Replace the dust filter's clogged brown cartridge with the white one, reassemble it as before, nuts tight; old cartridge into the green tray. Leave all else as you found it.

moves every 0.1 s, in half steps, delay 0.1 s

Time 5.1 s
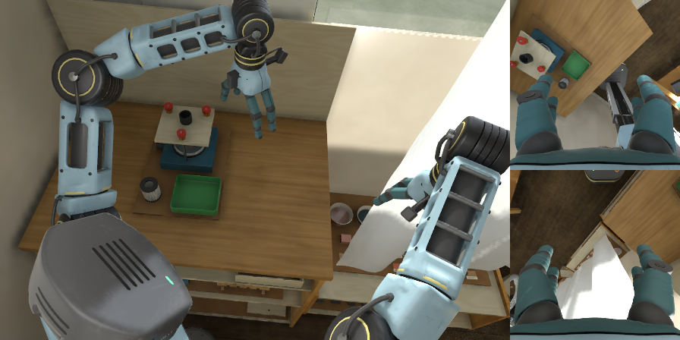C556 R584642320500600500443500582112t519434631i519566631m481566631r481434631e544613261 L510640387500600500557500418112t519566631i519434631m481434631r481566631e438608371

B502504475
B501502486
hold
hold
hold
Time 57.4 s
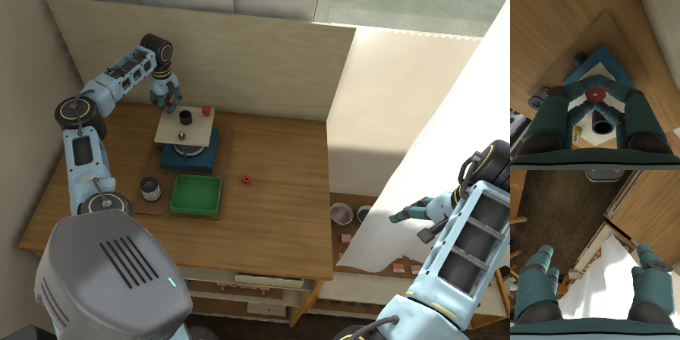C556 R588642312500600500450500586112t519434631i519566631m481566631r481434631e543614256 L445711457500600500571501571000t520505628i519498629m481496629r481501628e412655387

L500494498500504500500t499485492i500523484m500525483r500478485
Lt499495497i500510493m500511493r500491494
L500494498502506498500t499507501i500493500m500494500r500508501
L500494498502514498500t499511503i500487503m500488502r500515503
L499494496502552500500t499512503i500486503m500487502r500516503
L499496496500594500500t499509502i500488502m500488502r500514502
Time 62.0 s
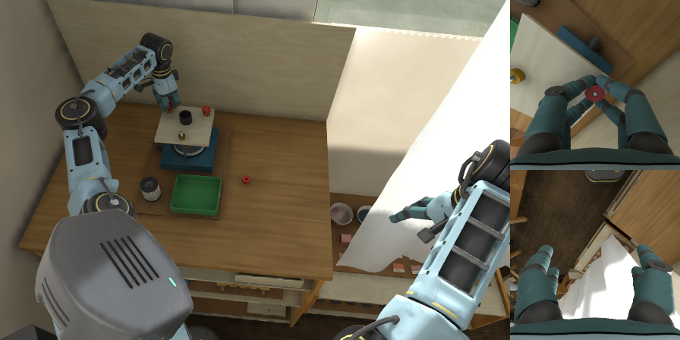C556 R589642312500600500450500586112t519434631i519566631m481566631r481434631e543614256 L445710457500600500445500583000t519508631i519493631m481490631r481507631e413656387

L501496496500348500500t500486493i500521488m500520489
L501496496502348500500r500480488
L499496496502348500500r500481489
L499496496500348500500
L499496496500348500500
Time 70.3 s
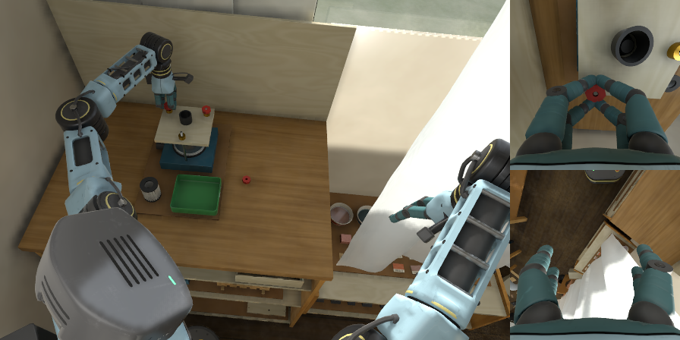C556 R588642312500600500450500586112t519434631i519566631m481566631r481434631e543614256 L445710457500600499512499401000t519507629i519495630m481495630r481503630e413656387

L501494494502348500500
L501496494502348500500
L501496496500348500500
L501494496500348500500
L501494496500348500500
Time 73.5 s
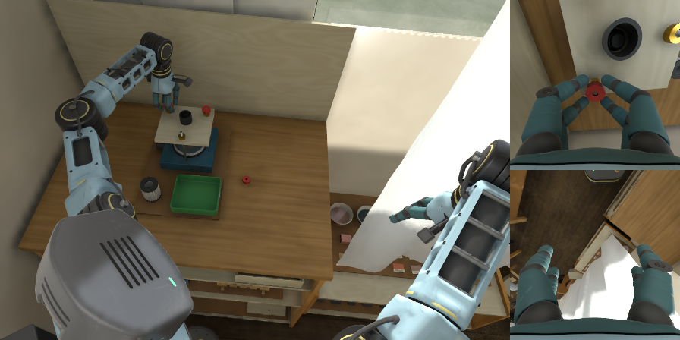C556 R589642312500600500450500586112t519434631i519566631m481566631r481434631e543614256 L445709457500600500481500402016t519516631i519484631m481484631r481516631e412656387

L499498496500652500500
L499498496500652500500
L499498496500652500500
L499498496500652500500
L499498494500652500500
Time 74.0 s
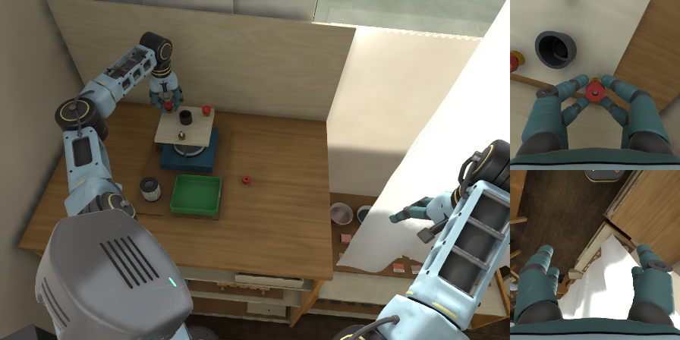C556 R589642312500600500450500586112t519434631i519566631m481566631r481434631e543614256 L445709457500600500404500474016t519516631i519484631m481484631r481516631e412656387

L499498494500652500500
L499498494500652500500
L499498496502652500500
L499498496502652500500
L499498496502652500500
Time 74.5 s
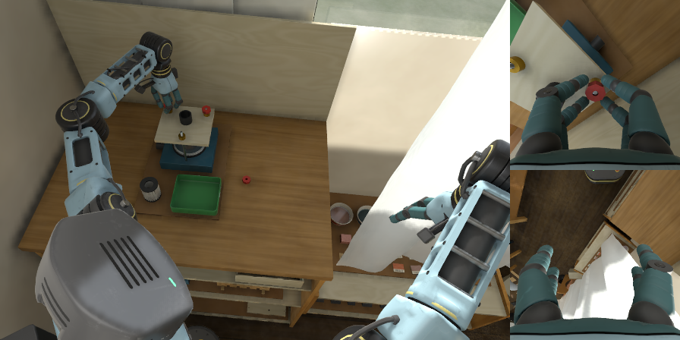C556 R589642312500600500450500586112t519434631i519566631m481566631r481434631e543614256 L445709457500600500442501582016t519516631i519484631m481484631r481516631e413657387

L499498496500644500500
L499498496500602500500
L499498496500554500500
hold
hold
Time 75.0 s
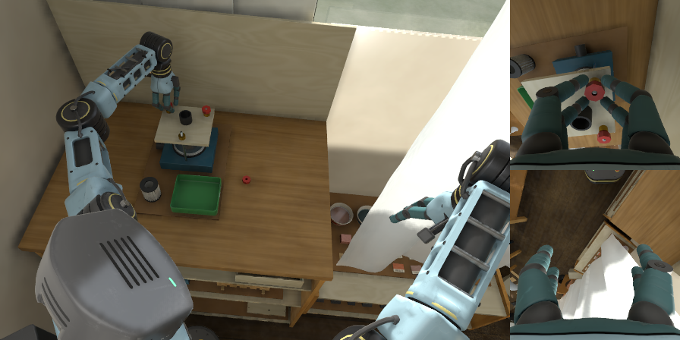C556 R589642312500600500450500586112t519434631i519566631m481566631r481434631e543614256 L445709457500600500526500596016t519516631i519484631m481484631r481516631e413657387

hold
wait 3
L497498493
hold
hold
hold
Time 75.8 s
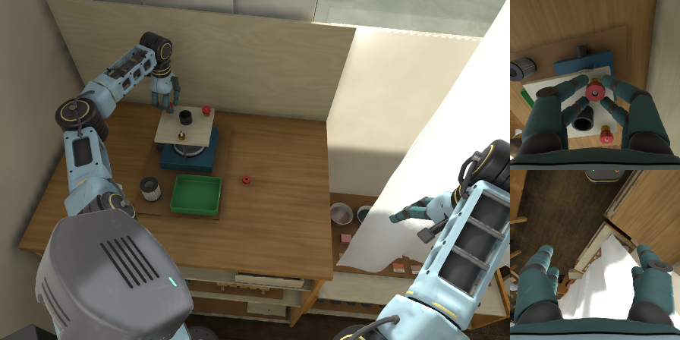C556 R589642312500600500450500586112t519434631i519566631m481566631r481434631e543614256 L445709457500600500528500596016t519516631i519484631m481484631r481516631e412656387

hold
Lt500495500i500505500m500505500r500495500
L499498496500490500500
L499498496500450500500t500495500i500505500m500505500r500495500
L499498496500404500500t500495500i500505500m500505500r500495500
L499498494500370500500t500495500i500505500m500505500r500495500
L499498494500354500500t500495500i500505500m500505500r500495500
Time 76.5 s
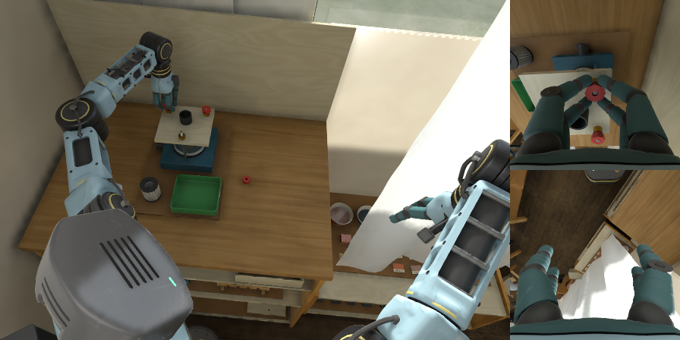C556 R589642312500600500450500586112t519434631i519566631m481566631r481434631e543614256 L445709457500600500504500600005t519510631i519489631m481489631r481511631e413657387

L499498494500350500500t500499500i500505500m500501500r500495500
L499498496500348500500t500496498i500506498m500506498r500495498
L499498496500348500500t500490495i500513493m500514493r500487493
L499498496500348500500t500485492i500520488m500522488r500479488
L499498494500348500500t500485492i500521487m500521488r500479488
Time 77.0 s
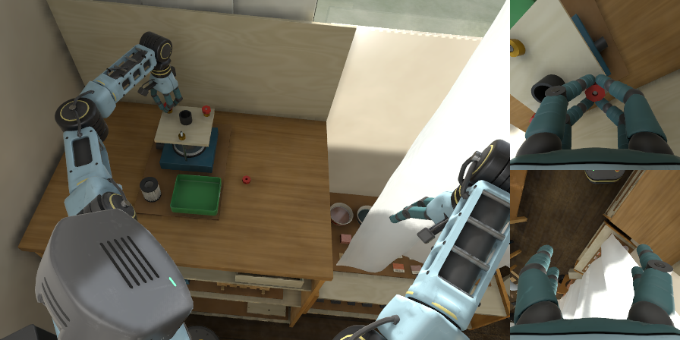C556 R589642312500600500450500586112t519434631i519566631m481566631r481434631e543614256 L445709457500600500420500560000t519508631i519492632m481491631r481508632e412656387

L499496494500348500500i500521488
L499496494500348500500m500520488
L499496494500348500500m500519489
L499496494500348500500
L499496494502348500500
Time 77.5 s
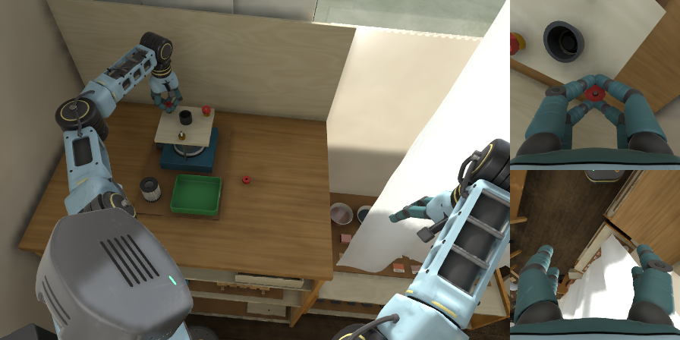C556 R588642312500600500450500586112t519434631i519566631m481566631r481434631e543614256 L445710457500600500416500445000t520506630i519494630m481495630r481504629e412656387

L499496494502348500500
L499496494502348500500
L499496494500348500500
L499496494500348500500
L499496494500348500500
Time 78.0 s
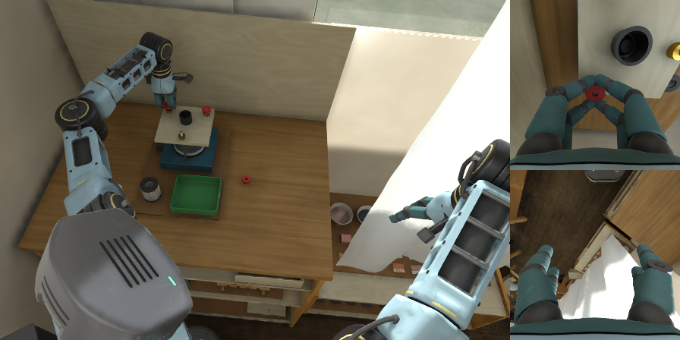C556 R588642312500600500450500586112t519434631i519566631m481566631r481434631e543614256 L445710457500600500512500401000t520506630i519494630m481495630r481504629e412657387

L499496494500346500500
L499496494502346500500
L499496494502348500500
L499496494500348500500
L501496496500348500500
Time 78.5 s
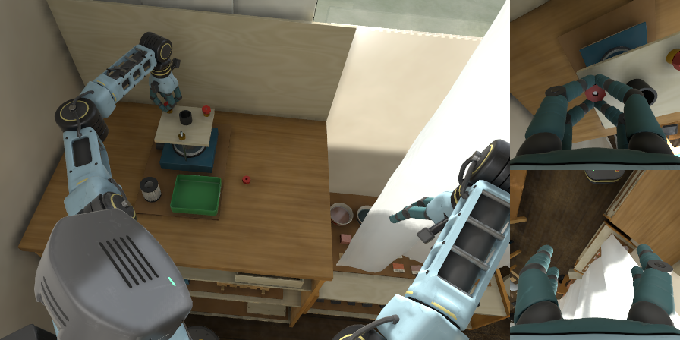C556 R588642312500600500450500586112t519434631i519566631m481566631r481434631e543614256 L445710457500600500594500467000t520506630i519494630m481495630r481504629e412656387

L501496496500348500500
L499496496500356500500
L499496496500398500500
L499496496500444500500
hold
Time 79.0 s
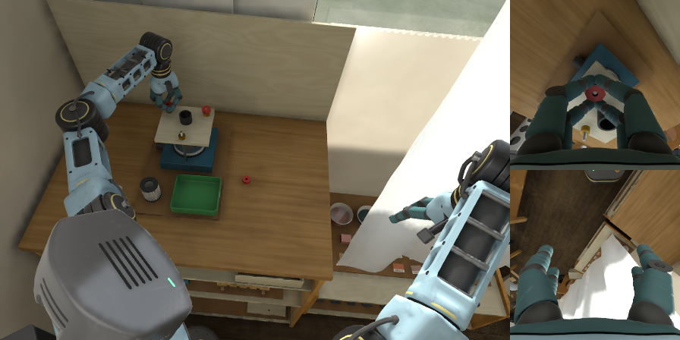C556 R588642312500600500450500586112t519434631i519566631m481566631r481434631e543614256 L445709457500600500577500564000t520506630i519494630m481495630r481503629e413657387

hold
hold
hold
L499496496500504500500t499489494i500518490m500516491r500485491
Lt499497498i500507496m500506497r500496497
L499496496500506500500t499507501i500494500m500493501r500508501
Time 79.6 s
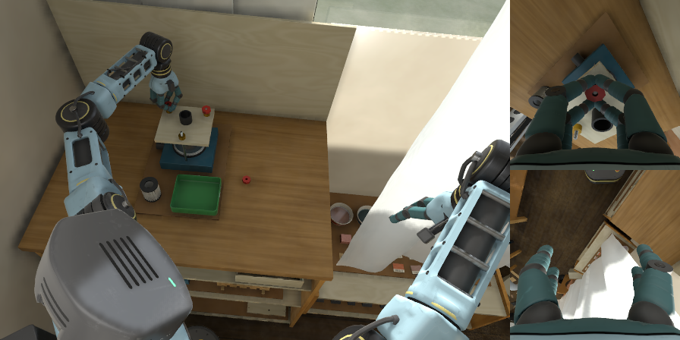C556 R588642312500600500450500586112t519434631i519566631m481566631r481434631e543614256 L445709457500600500571500571000t520506630i519494630m481495630r481503629e413657387

L499496496502514500500t499510501i500490500m500489501r500512501
L499496496502552500500t499510501i500490501m500489501r500512502
L499496494500594500500i500491501m500490501r500511502
L497498493500628500500t500502500i500496500m500496500r500504500
L497498493500644500500i500499500m500500501r500501500
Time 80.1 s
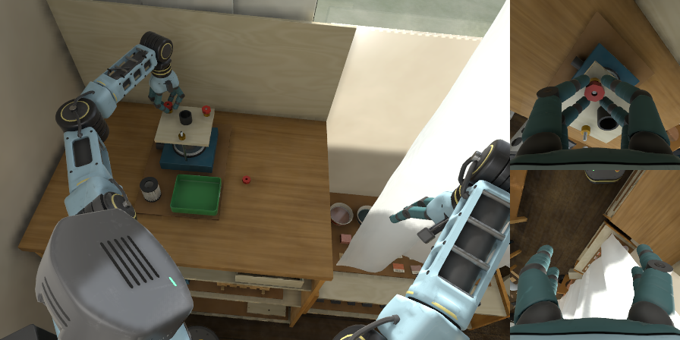C556 R589642312500600500450500586112t519434631i519566631m481566631r481434631e543614256 L445709457500600500582500558015t519516631i519485631m481485631r481515631e413657387

L497498495500650500500t500499500i500501500m500502500r500498500
L499498496500652500500
L499498496500652500500i500501500r500499500
L499498496500652500500
L499498494500652500500
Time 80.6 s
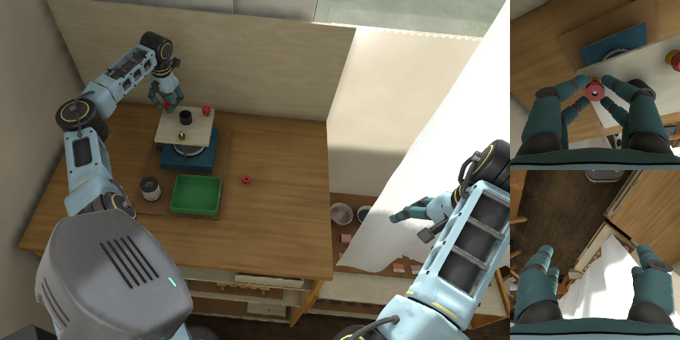C556 R589642312500600500450500586112t519434631i519566631m481566631r481434631e543614256 L445709457500600500591500458017t519516631i519483631m481484631r481516631e413657387

L499498494500654500500
L499498494500654500500
L497498495500654500500
L497498495500652500500
L499498496500652500500
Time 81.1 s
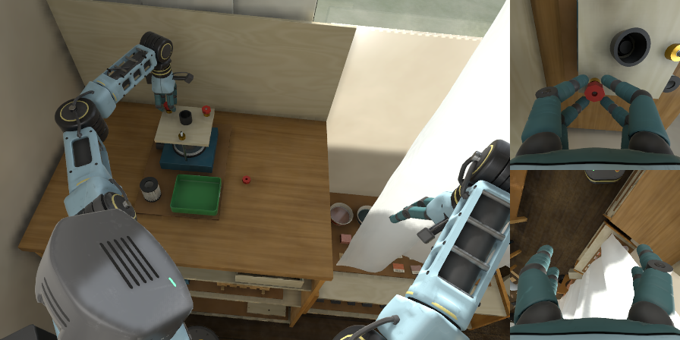C556 R589642312500600500450500586112t519434631i519566631m481566631r481434631e543614256 L445709457500600500501500400016t519516631i519484631m481484631r481516631e412657387

L499498494500652500500
L499498494500654500500
L499498494500654500500
L499498496500652500500
L499498496500652500500
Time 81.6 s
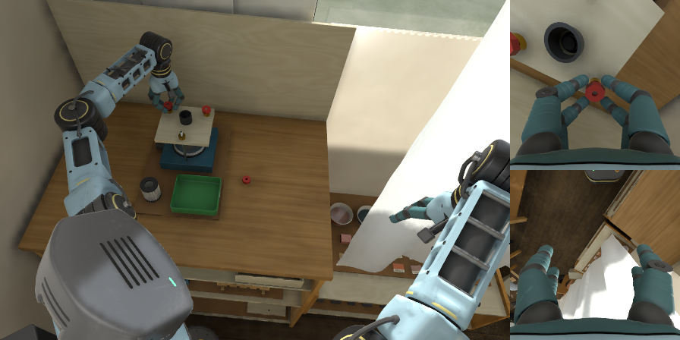C556 R589642312500600500450500586112t519434631i519566631m481566631r481434631e543614256 L445709457500600500406500465016t519516631i519484631m481484631r481516631e412656387

L499498496500652500500
L497498493500654500500
L497498493500646500500
L497498493502604500500
hold
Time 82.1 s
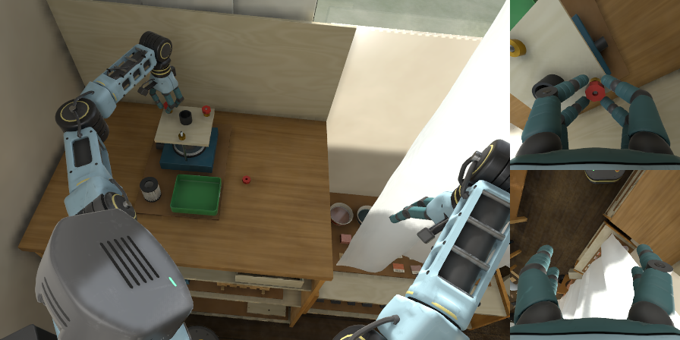C556 R589642312500600500450500586112t519434631i519566631m481566631r481434631e543614256 L445709457501600500420501560016t519516631i519484631m481484631r481516631e412657387

L499498496
L499500496500504500500
hold
hold
hold
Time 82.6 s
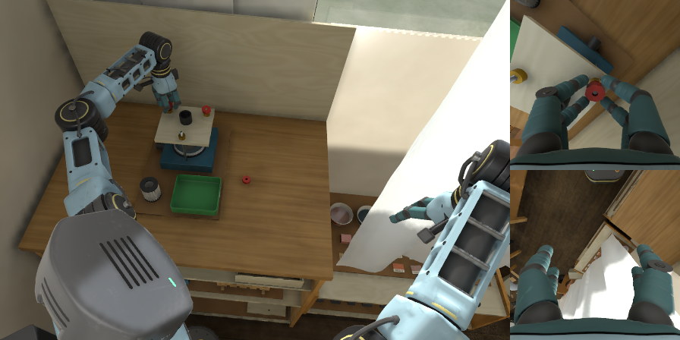C556 R589642312500600500450500586112t519434631i519566631m481566631r481434631e543614256 L445709457500600500446500584016t519516631i519484631m481484631r481516631e412657387

L499496494500498500500t500495500i500505500m500505500r500495500
L499496494500488500500
L499498494500448500500t500495500i500505500m500505500r500495500
L499498496500404500500t500495500i500505500m500505500r500495500
L499498496500370500500t500495500i500505500m500505500r500495500
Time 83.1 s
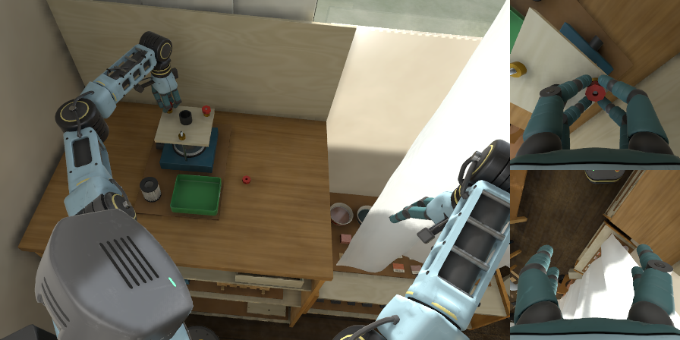C556 R588642312500600500450500586112t519434631i519566631m481566631r481434631e543614256 L445709457500600500433500574007t519511631i519488631m481489631r481511631e412657387

L499498496500354500500t500495500i500505500m500505500r500495500
L499498494500348500500t500499500i500505500m500501500r500495500
L499498494500348500500t500497498i500504498m500504498r500496498
L499498494500348500500t500494497i500508496m500509496r500492496
L499498494500346500500t500490495i500512493m500514493r500488493
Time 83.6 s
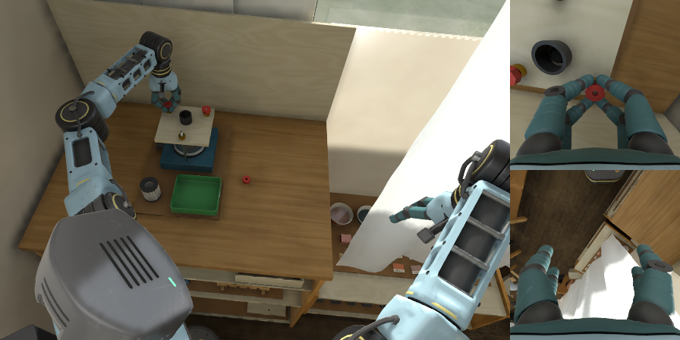C556 R588642312500600500450500586112t519434631i519566631m481566631r481434631e543614256 L445709457500600500402500478001t519509631i519491632m481491632r481508632e412657387

L499498494500346500500i500513494r500487494
L499496494500346500500i500511495m500513494
L499496494500348500500i500511495r500488494
L499496494502348500500
L499496494502346500500
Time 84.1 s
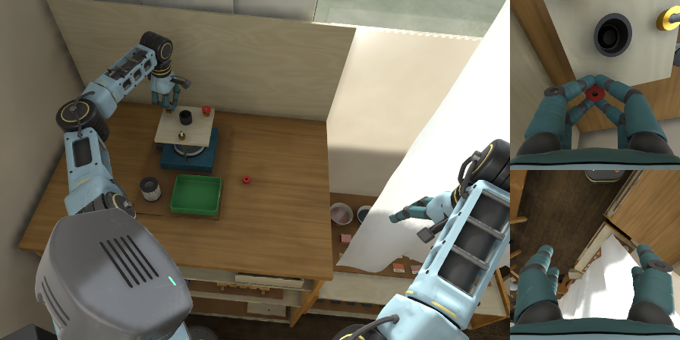C556 R588642312500600500450500586112t519434631i519566631m481566631r481434631e543614256 L445709457500600499477499403000t519507630i519493630m481493631r481506631e413657387

L499496494502346500500
L499496494500346498500
L499496494500348498500
L499496494500348500500
L499496494500346500500
